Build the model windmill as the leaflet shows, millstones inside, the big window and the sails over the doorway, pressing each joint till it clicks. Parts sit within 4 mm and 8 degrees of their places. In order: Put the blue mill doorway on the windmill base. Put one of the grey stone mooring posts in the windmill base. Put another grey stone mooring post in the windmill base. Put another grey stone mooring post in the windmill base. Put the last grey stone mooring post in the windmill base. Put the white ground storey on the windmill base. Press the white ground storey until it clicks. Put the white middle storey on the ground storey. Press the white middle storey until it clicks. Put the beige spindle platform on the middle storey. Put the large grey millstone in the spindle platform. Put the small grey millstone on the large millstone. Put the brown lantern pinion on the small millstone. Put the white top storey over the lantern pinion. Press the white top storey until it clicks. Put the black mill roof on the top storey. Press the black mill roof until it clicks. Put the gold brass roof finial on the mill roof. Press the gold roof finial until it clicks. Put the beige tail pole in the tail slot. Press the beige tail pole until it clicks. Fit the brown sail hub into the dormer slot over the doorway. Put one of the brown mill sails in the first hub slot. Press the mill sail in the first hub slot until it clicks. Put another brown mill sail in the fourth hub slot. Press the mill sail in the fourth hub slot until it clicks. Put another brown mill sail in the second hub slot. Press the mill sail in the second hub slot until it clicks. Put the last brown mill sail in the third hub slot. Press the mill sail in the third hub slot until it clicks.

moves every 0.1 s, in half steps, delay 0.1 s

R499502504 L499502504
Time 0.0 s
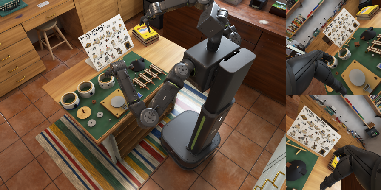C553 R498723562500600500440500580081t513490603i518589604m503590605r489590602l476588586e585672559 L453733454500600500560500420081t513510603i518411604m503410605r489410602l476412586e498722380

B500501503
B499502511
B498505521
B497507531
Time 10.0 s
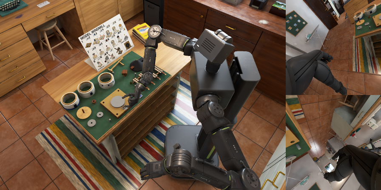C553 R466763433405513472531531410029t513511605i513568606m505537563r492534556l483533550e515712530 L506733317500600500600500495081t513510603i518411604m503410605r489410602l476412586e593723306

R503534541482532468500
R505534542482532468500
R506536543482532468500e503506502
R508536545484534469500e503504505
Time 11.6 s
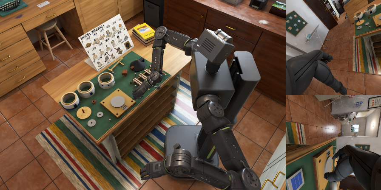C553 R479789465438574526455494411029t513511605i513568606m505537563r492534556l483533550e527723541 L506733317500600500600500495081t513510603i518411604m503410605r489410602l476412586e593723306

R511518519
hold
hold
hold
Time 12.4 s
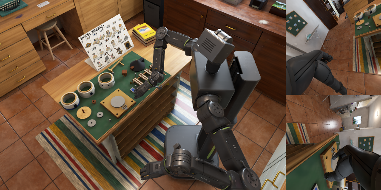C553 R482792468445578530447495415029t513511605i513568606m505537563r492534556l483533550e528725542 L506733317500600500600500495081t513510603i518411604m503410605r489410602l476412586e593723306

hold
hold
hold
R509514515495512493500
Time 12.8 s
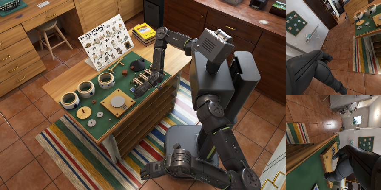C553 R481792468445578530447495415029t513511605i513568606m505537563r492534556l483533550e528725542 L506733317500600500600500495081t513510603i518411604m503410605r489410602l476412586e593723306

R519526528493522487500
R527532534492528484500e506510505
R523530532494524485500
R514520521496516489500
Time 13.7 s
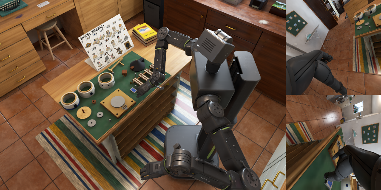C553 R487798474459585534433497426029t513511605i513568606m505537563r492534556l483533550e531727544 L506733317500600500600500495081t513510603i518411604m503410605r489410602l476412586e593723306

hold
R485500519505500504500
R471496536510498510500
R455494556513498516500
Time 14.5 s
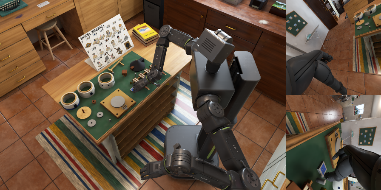C553 R478796485449576541435498424029t513511605i513568606m505537563r492534556l483533550e535725547 L506733317500600500600500495081t513510603i518411604m503410605r489410602l476412586e593723306

R494510508
R498506503502500501500
hold
hold
hold
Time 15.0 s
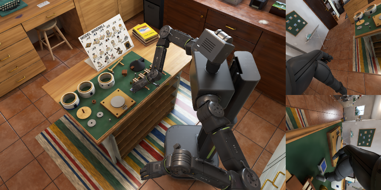C553 R477797486447573543435498424029t513511605i513568606m505537563r492534556l483533550e535726547 L506733317500600500600500495081t513510603i518411604m503410605r489410602l476412586e593723306

hold
R496520502e487506490
R496536502e484514485
R496544502e484518485
R496542502
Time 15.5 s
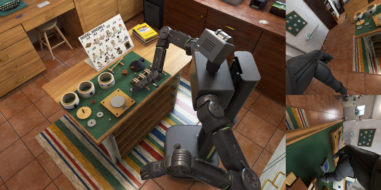C553 R477801486447573543435498424029t513511605i513568606m505537563r492534556l483533550e534727546 L506733317500600500600500495081t513510603i518411604m503410605r489410602l476412586e593723306

R497530500
hold
hold
R498506503t501504500i499497500
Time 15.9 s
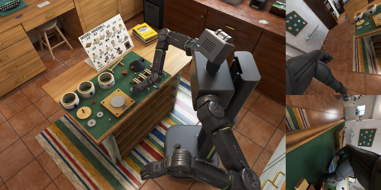C553 R477805486447573543435498424029t511511605i513568605m505537563r492534556l483533550e533729545 L506733317500600500600500495081t513510603i518411604m503410605r489410602l476412586e593723306

Rt502506500i500495500
hold
Ri500495500
Rt502506500i500494500
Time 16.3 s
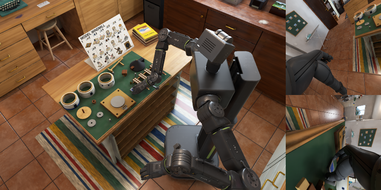C553 R477805486447573543435498424026t511513605i512566606m505537563r492534556l483533550e533729545 L506733317500600500600500495081t513510603i518411604m503410605r489410602l476412586e593723306

Ri500494500
Ri501494500
Rt502506500i501493500
Rt502506500i501492500
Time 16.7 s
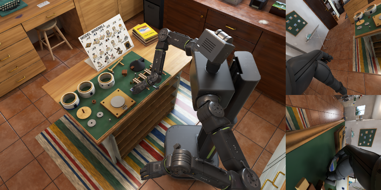C553 R477805486447573543435498424021t511516605i512561606m505537563r492534556l483533550e533729545 L506733317500600500600500495081t513510603i518411604m503410605r489410602l476412586e593723306

Rt502507499i501491499
Rt502504499i501494499
Rt502508498i501490497m500500498r500500499l500500499
R498506503500500500500t502511498i502488497m500500497r500500497l500500498
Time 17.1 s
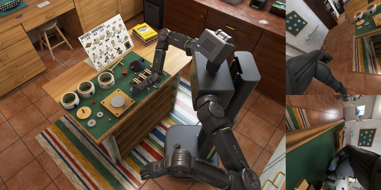C553 R477805486447573543435498424018t511518605i512559606m505537563r492534556l483533550e533729545 L506733317500600500600500495081t513510603i518411604m503410605r489410602l476412586e593723306

hold
Rm500500497r500500497l501500498
Rl501500498
hold
Rm500500497r500500498l500500498
hold
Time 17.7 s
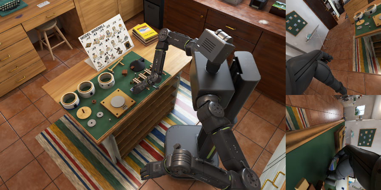C553 R477805486447573543435498424017t511518605i512558606m505537558r492533552l483533547e533729545 L506733317500600500600500495081t513510603i518411604m503410605r489410602l476412586e593723306

R498490503
R498464503m500500498r500501498l500501498
R494444501495502493500t502509498i501491498
R490438497489506481500t501506499i501493499l500501499
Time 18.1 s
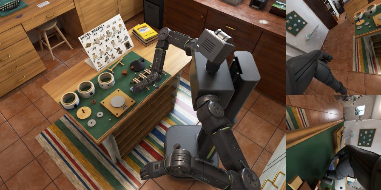C553 R477801486447573543435498424017t512518605i513558606m505537555r492534550l482533545e534728546 L506733317500600500600500495081t513510603i518411604m503410605r489410602l476412586e593723306

R483442486482510471500m500500501r499501500l500501501e483444499
R473448473477510464500t500507499m500500502r499501501l500500501e467442484
R467454458474510462500l500500501
R461460446473510460500t500508499i500492498r500500501
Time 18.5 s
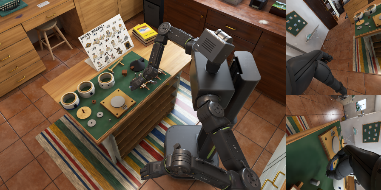C553 R474791483462585537432501427017t512518605i513558606m505537556r491535550l482534545e533720547 L506733317500600500600500495081t513510603i518411604m503410605r489410602l476412586e593723306

R460464435470510461500t501509499i501491498
R460470425470508461500t501510498m500500499r500500499
R462476419469508462500t501511498i501490498l500500499
R466482414469506462500m500501498r500501498
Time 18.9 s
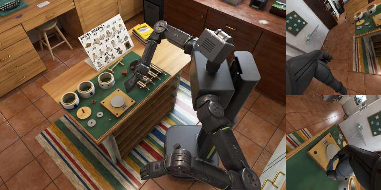C553 R469785471485596523428505430017t512518605i513558606m505537556r491535550l482534545e524712540 L506733317500600500600500495081t513510603i518411604m503410605r489410602l476412586e593723306

R469490417467506464500i501489497l500501498e449482439
R475496419467504464500
R477504426466504465500
R480512435465502464500
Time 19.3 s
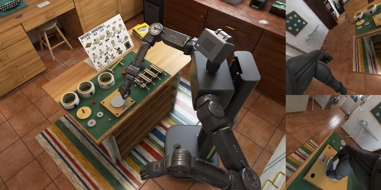C553 R464783456506600505428508431017t512518605i512558606m505538554r491536548l481535543e515709530 L506733317500600500600500495081t513510603i518411604m503410605r489410602l476412586e593722306

R480518451465500467500
R481524467465500467500
R482526483470500471500
R484524498476498476500
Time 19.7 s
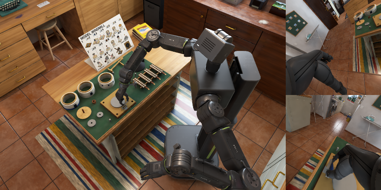C553 R462786446526595485429509430017t512518605i512558606m505538554r491536548l481535543e511717524 L506733317500600500600500495081t513510603i518411604m503410605r489410602l476412586e593722306

R488520506482498483500t500509498i501491498m500500499
Rt500508498i501492498
R495508503t500506499i501494499m500499501r500500501l501499501
Rm500499502l501499502
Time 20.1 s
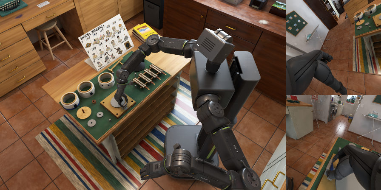C553 R461788446535591477431508428018t511518605i512558606m505538553r491536548l482535543e512725523 L506733317500600500600500495081t513510603i518411604m503410605r489410602l476412586e593722306

Rt500507499m500499503r500499502
hold
hold
hold
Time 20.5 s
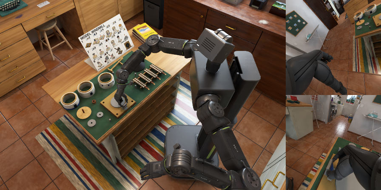C553 R461788446535591476431508428017t511518605i513558606m505537556r492535550l482534545e512726523 L506733317500600500600500495081t513510603i518411604m503410605r489410602l476412586e593722306

R495506503500500503500
R495508503502502504500
R495512503
R496512502
R494510501
